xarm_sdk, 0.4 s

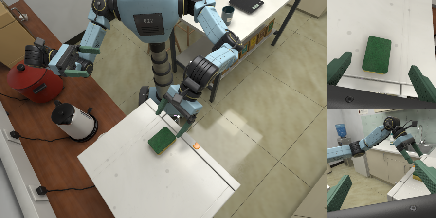R 464 -154 510, 8 99 -7, 99 -7 13, 110. L 648 124 401, 44 -49 -75, -74 -68 1, 100. Camera 880 179 969, -44 -12 -89, -6 99 -11
right.set_servo_cartesian([463.7, -153.9, 509.5, 117.2, -81.3, 148.6])
right.set_gripper_position(850)
left.set_servo_cartesian([648.1, 124.2, 401.5, 179.1, -41.5, -46.8])
left.set_gripper_position(773)

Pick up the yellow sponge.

right.set_servo_cartesian([463.1, -153.1, 509.9, 117.2, -81.2, 148.6])
left.set_servo_cartesian([654.1, 121.7, 400.7, 180.1, -39.8, -46.4])
